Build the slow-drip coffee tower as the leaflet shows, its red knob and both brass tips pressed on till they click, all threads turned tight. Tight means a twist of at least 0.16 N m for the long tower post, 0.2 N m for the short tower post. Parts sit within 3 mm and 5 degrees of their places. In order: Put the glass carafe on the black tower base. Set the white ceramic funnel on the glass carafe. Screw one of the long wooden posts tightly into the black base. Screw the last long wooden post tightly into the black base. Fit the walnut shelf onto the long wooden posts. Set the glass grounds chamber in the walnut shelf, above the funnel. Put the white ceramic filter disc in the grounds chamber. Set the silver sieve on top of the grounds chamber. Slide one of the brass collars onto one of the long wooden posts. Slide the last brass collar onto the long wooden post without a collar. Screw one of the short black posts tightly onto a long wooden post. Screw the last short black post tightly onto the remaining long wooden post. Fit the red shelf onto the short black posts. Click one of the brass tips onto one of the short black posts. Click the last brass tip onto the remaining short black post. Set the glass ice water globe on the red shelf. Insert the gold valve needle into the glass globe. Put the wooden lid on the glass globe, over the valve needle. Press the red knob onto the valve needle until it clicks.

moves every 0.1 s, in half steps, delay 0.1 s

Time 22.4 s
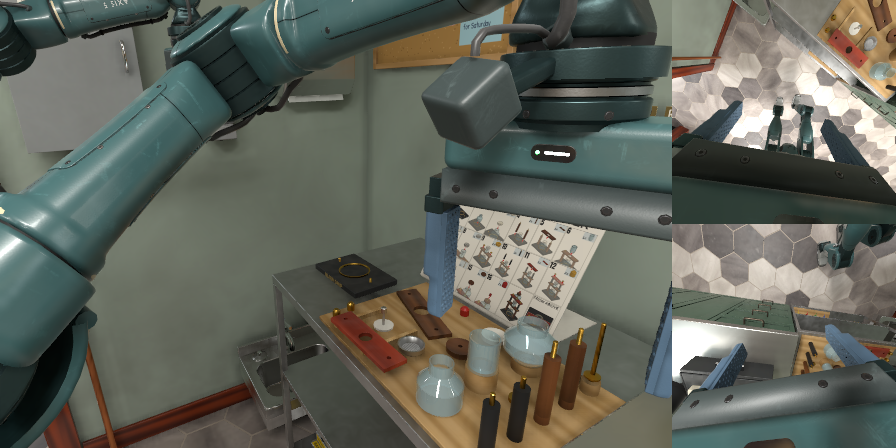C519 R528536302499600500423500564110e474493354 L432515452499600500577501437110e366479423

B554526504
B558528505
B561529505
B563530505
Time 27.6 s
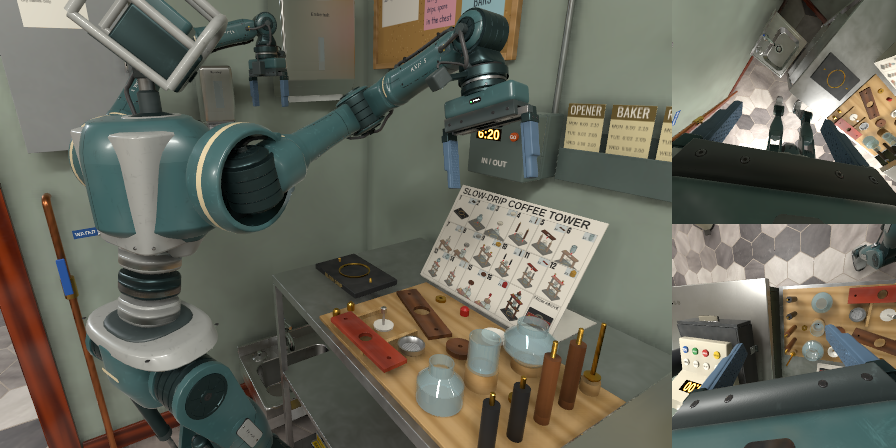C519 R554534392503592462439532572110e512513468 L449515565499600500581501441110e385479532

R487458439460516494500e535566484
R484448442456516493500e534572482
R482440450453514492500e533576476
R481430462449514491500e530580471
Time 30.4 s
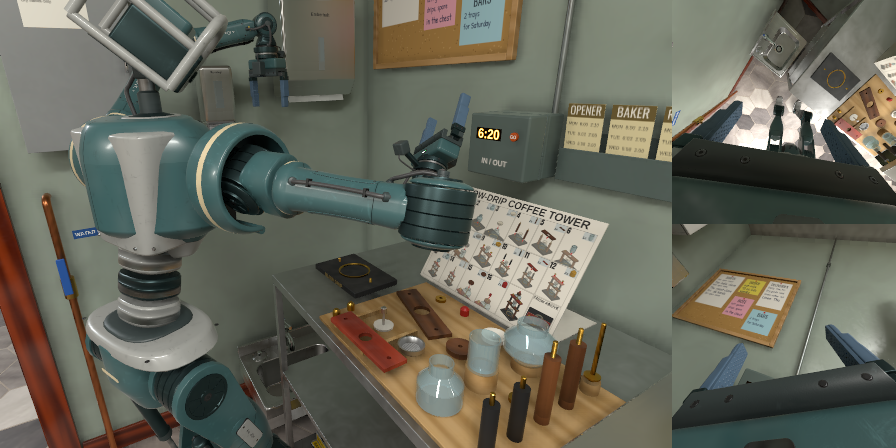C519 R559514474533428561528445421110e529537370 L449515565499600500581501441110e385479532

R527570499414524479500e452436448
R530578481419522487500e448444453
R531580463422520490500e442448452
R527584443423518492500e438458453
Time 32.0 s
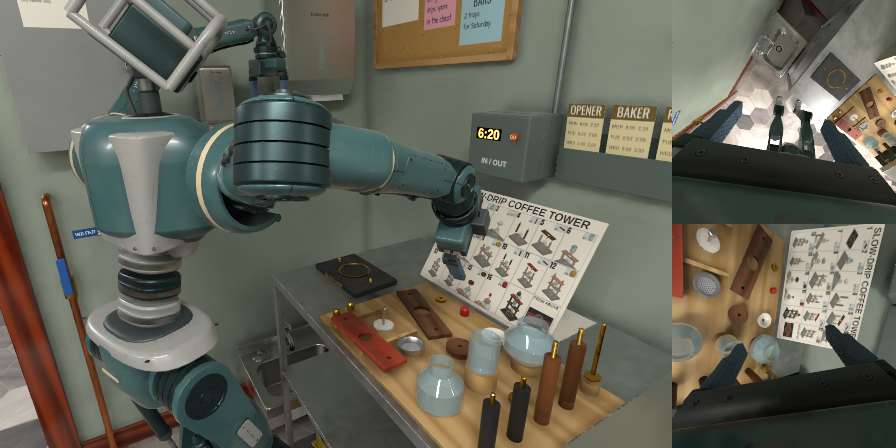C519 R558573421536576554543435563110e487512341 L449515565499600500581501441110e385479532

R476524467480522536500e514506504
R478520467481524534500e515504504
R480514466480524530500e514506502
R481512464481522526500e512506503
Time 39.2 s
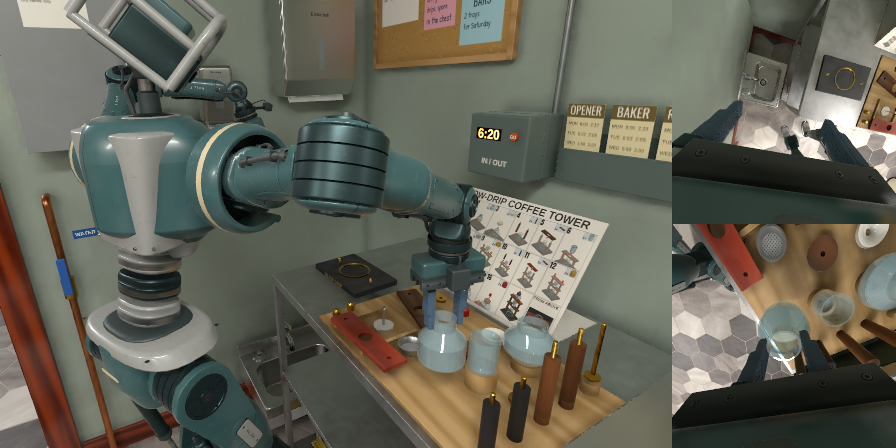C519 R543595402500600500597500524043e500517345 L440556572529596508550492414110e354496544

R505440623
R500464634
R495480637
R488494640
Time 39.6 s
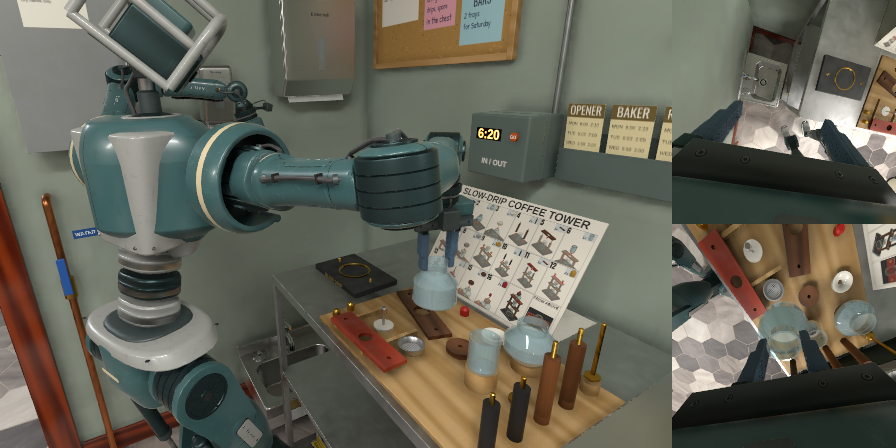C519 R544581426500600500597500524043e517525356 L441556572529596508550492414110e354496544

R484502639
R478508637
R474512638e549556635
R466518636e533544639
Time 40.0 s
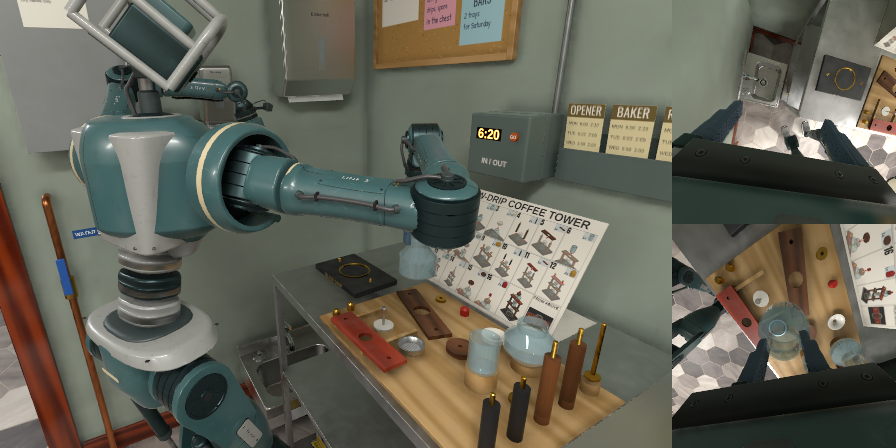C519 R541581455500600500597500524043e535541382 L441556572528596508550492414110e354496544

R461522632e518538633
R455528629e505534630
R452530628
R446534624
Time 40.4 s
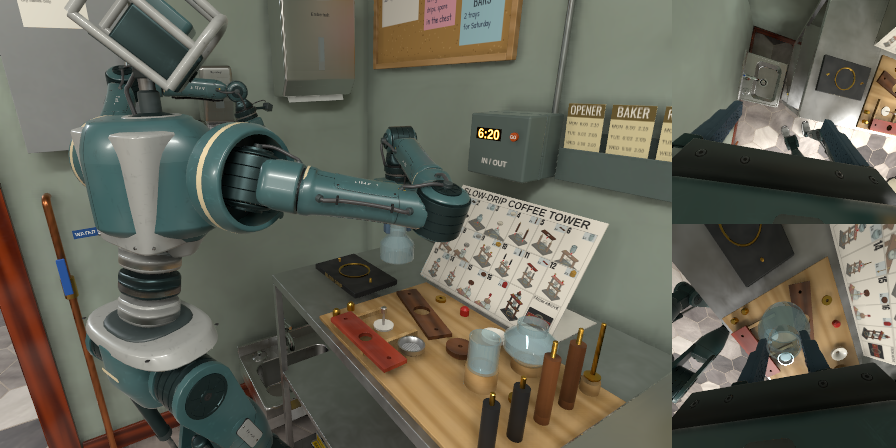C519 R534586483500600500597500524043e540549411 L441556572529596508550492414110e354496544

R443538621
R440544618
R437548612
R438552601
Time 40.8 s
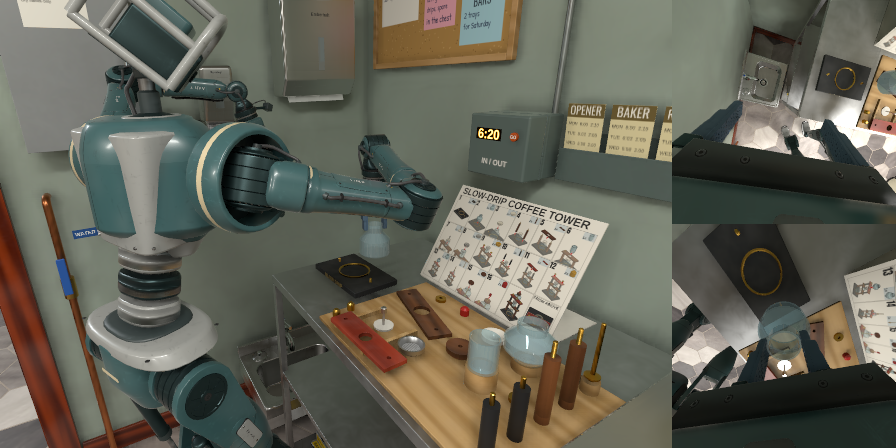C519 R523593506500600499597500524043e534554437 L441556572529596508550492414110e354496544

R444556585
R463554554
R483546525
R497534505
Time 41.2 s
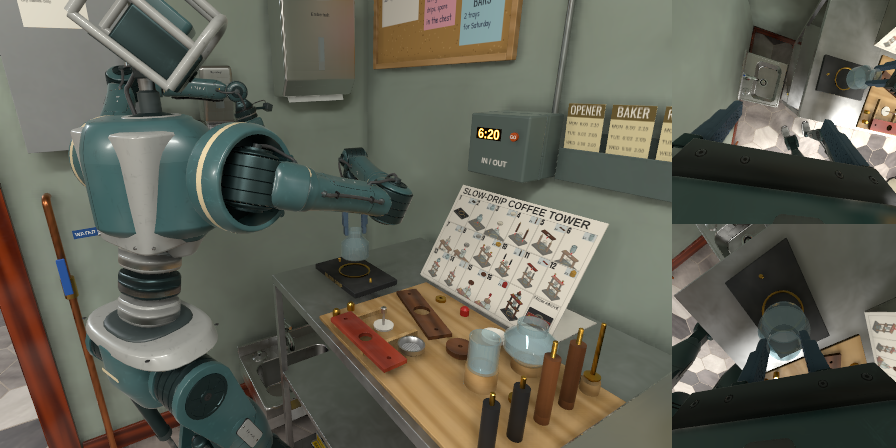C519 R511604526500600500597500524043e524558454 L440556572529596508550492414110e354496544

R500522500
hold
R500504500
hold
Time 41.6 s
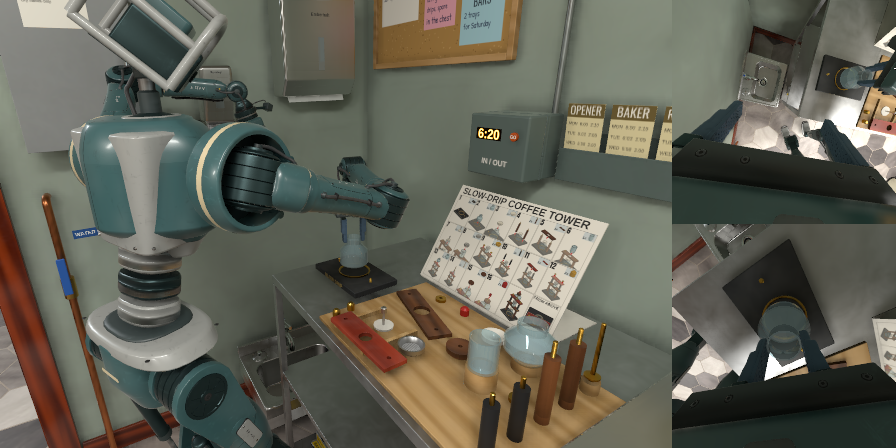C519 R510610528500600500597500524043e523560454 L441556572529596508550492414110e354496544

hold
hold
R501500498502500501500
R502504499
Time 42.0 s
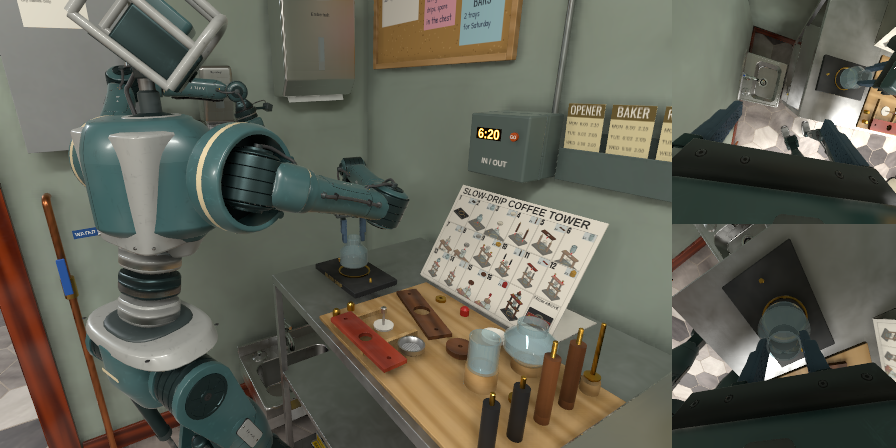C519 R510610528500600500597500524043e523560454 L441556572529596508550492414110e354496544

R504510499502500501500
R502512499
R500510500
R500510500
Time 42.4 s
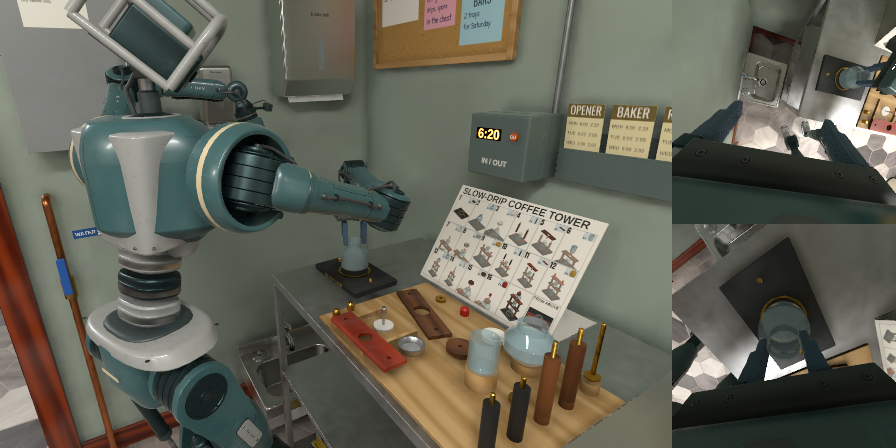C519 R510613527500600501597500524043e524561453 L441556572529596508550492414110e354496544

R500510500
R500510500
R500510500
R500512500
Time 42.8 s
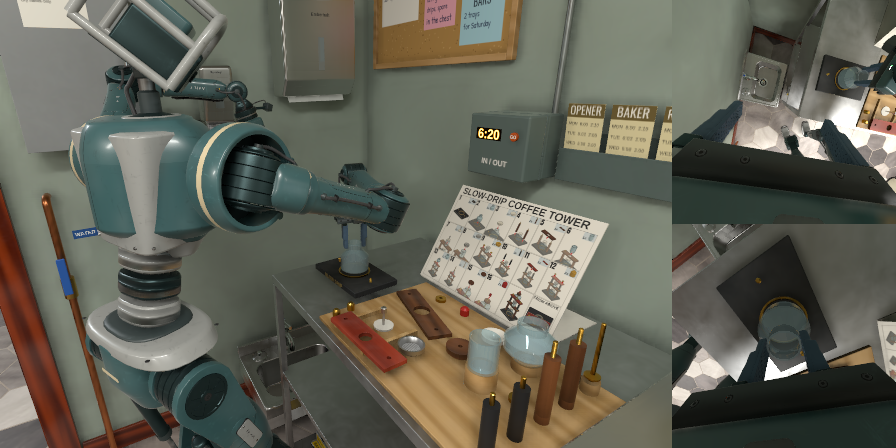C519 R510615527500600501597500524043e523562453 L441556572529596508550492414110e354496544

R500512500
R500510500
R500510500
R500510500
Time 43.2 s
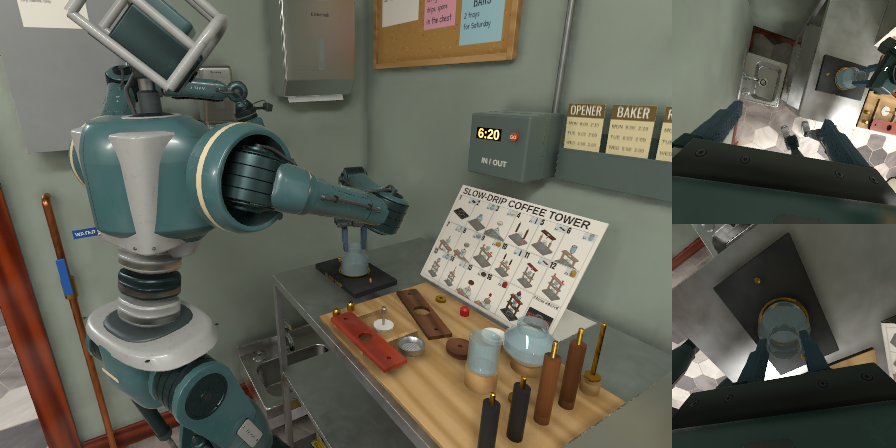C519 R510617527500600501597500524043e523563453 L441556572529596508550492414110e354496544

R500500500
hold
hold
hold
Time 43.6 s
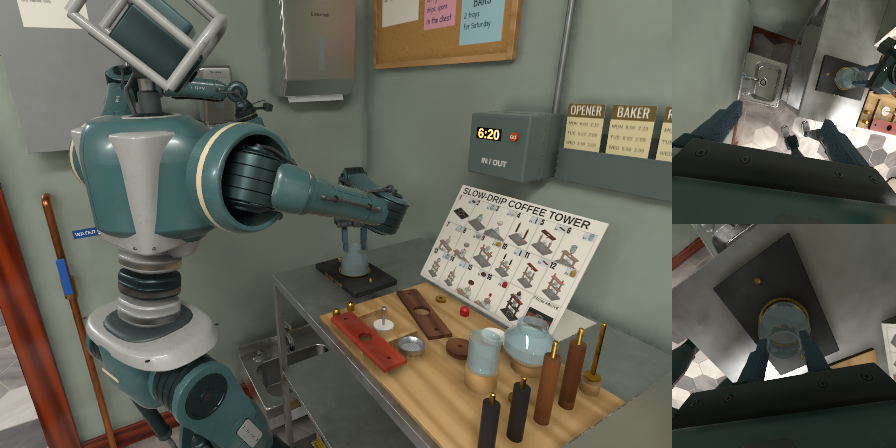C519 R510617527500600501597500524043e523563453 L441556572529596508550492414110e354496544

hold
hold
R500500500500500500512
hold
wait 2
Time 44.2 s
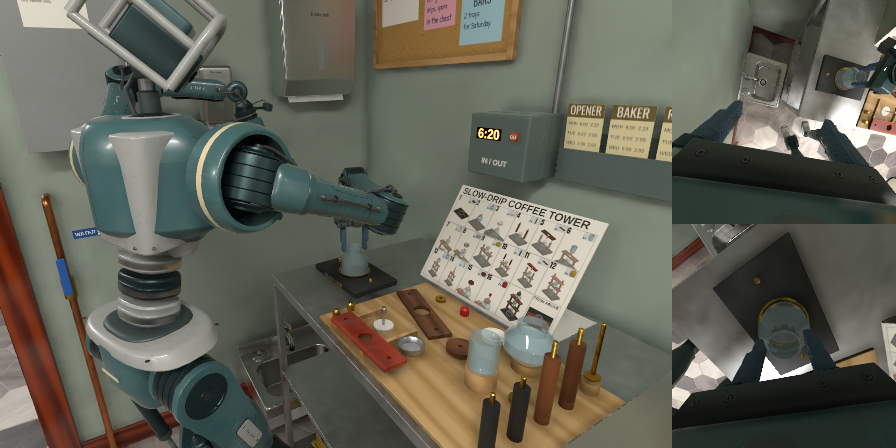C519 R510617527500600501597500524052e523563453 L441556572529596508550492414110e354496544

hold
R500484500
R501464498
R516456479
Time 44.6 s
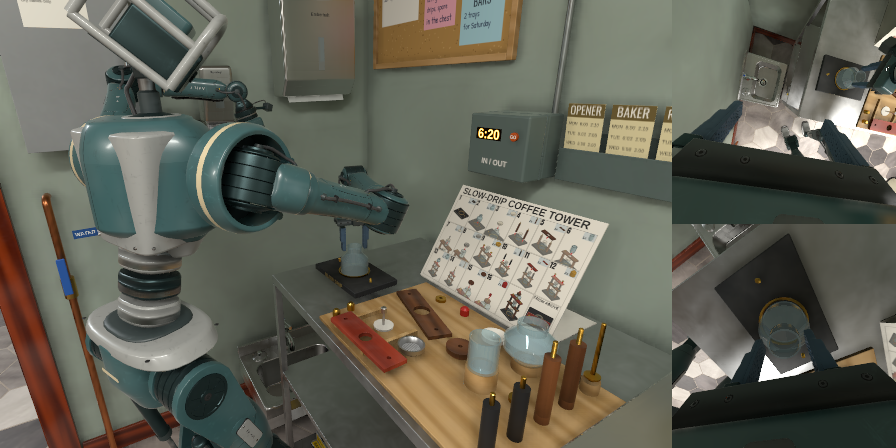C519 R510616527500600501597500524055e523562453 L441556572529596508550492414110e354496544

R537462454500500500503
R563472426
R581482406499500502505
R590490396
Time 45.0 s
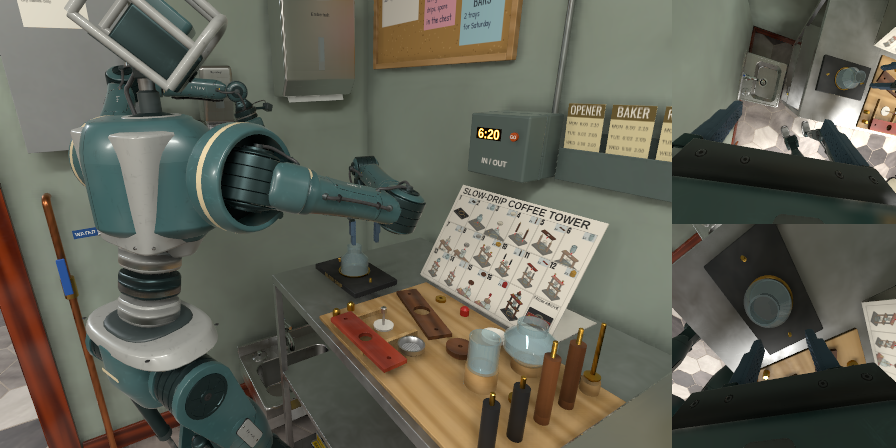C519 R520608516500600502597500524060e530559444 L441556572529596508550492414110e354496544

R590496394
R591502392498500499500
R591506392498500499504
R591508392
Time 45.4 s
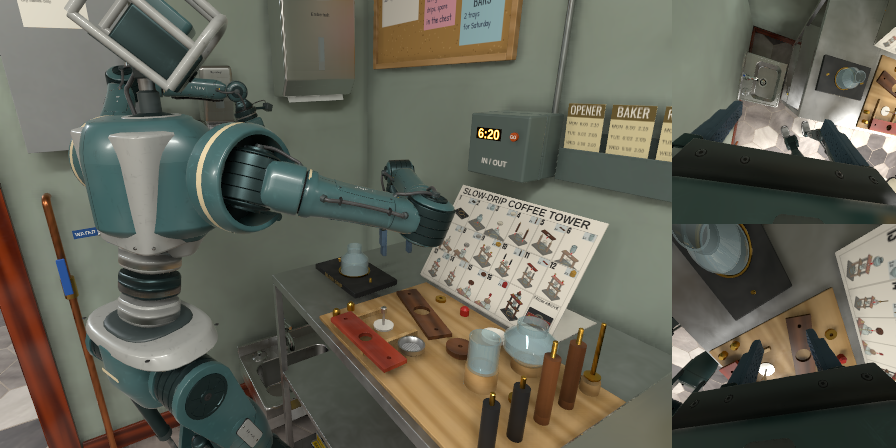C519 R537607496499600502597500524060e538556421 L441556572529596508550492414110e354496544

R590510394
R590514394
R590518394
R590520394
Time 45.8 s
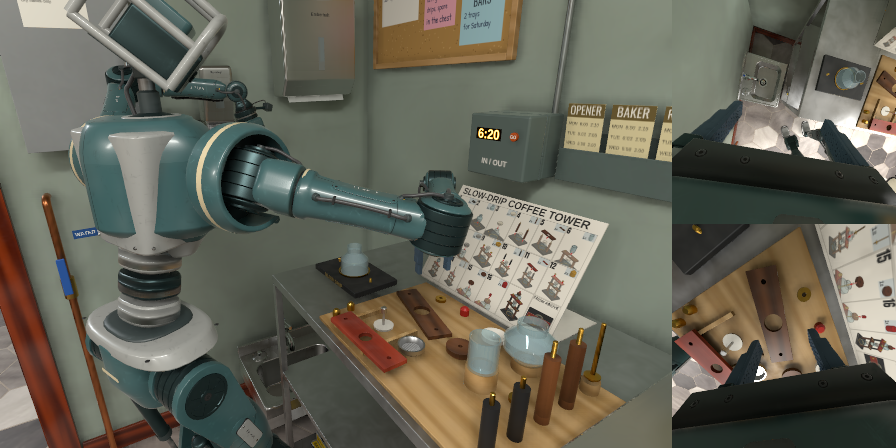C519 R558609470499600501597500524064e538552400 L441556572529596508550492414110e354496544

R590524394498500499500
R587530399
R580538408
R560542429
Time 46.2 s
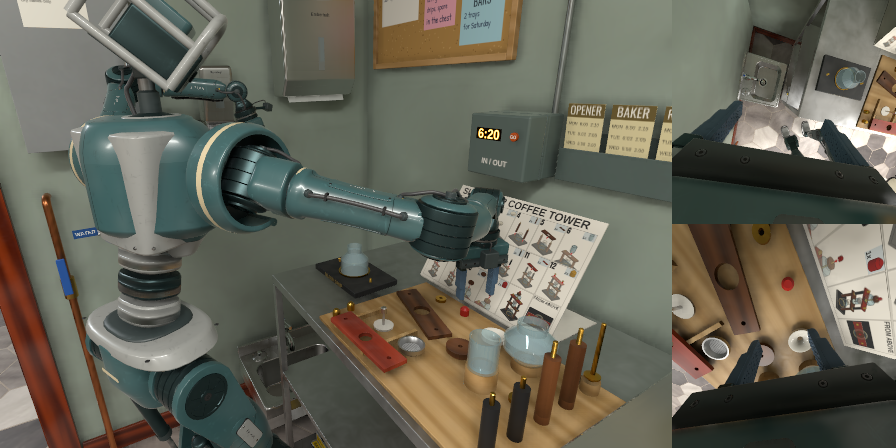C519 R575614451499600500597501524064e536548387 L441556572529596508550492414110e354496544

R534544459
R513536483499500498500
R503524497
R499512502
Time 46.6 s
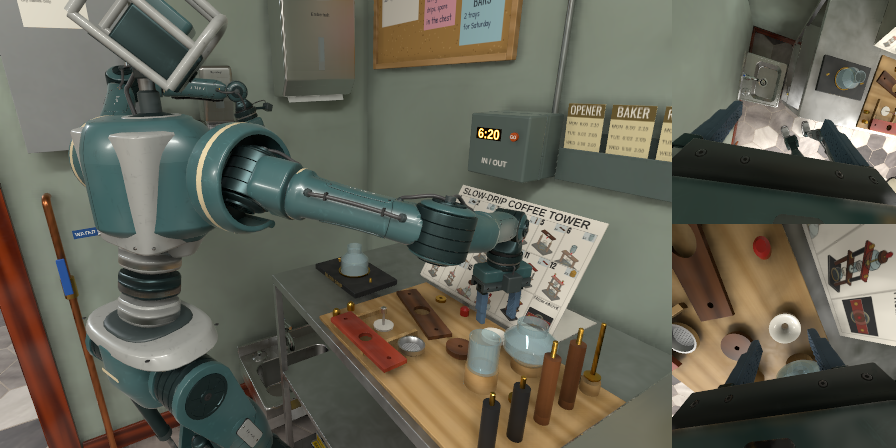C519 R584623440500600500597500524064e535549386 L441556572529596508550492414110e354496544

R499506502
hold
hold
R500516500
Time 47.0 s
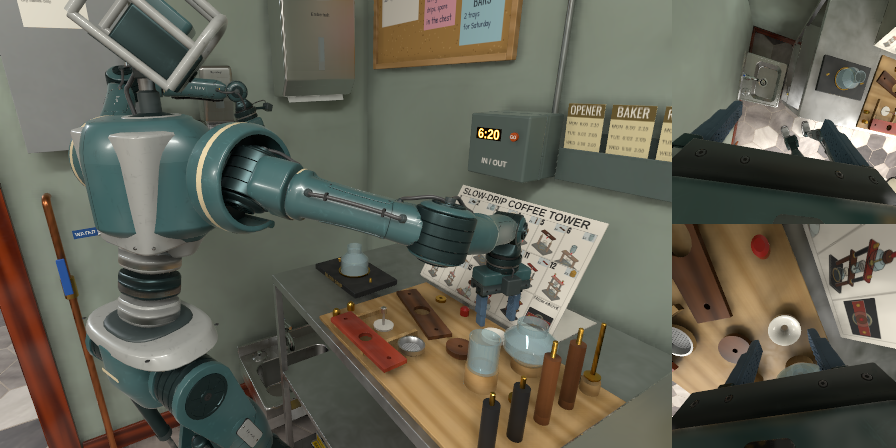C519 R584624440500600500597500524064e536550386 L441556572529596508550492414110e354496544

R501532498
R501538498
R502532501
R500528500
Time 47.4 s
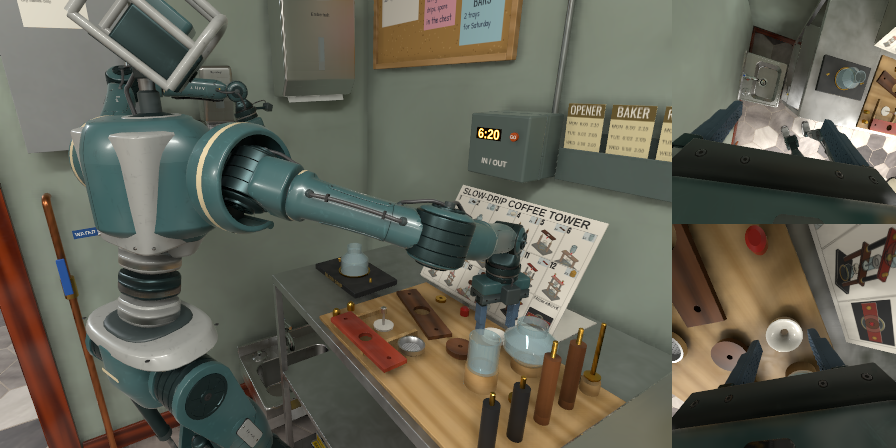C519 R584630440500600500597500524064e535552387 L441556572529596508550492414110e354496544

R500524500
R500516500
R499508502
hold
